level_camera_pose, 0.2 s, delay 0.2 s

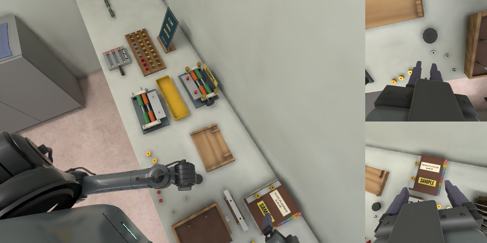R 338 700 -127, 38 82 43, 75 0 -66, 94. L 6 792 45, 0 100 0, 4 0 -100, 26. Base. Head 42 69. Camera 902, 0 93 36, 100 0 0
R584675218538582543575500434094 L501698261500600500504500400026 B500500500 E500500

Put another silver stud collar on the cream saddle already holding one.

L504710255500600500502500400026
